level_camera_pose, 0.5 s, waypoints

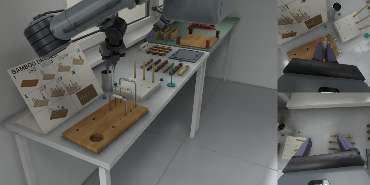R 64 448 1582, -62 77 18, 28 0 96, 84. L -123 433 1075, -19 87 46, 92 -1 39, 16. Base. Camera 1483, 0 46 89, 100 0 0
R516612645438577518528500596084 L469608519481587546592499539016 B500500500

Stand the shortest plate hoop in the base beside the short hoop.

R516612646 L470626508466587536571499570000
